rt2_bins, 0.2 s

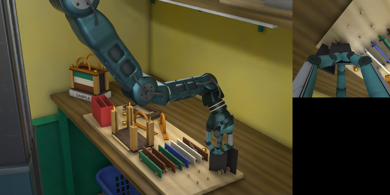R 539 116 111, 3 6 -100, -54 84 3, 2, tips 0 -8 150, 6 3 151, -11 7 152. Base. Camera 69 -985 813, 18 90 -39, 98 -19 -1

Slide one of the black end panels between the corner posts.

0 129 128 133 128 128 128 217 128 130 128 126 127 126 129 128 127 128 128 128
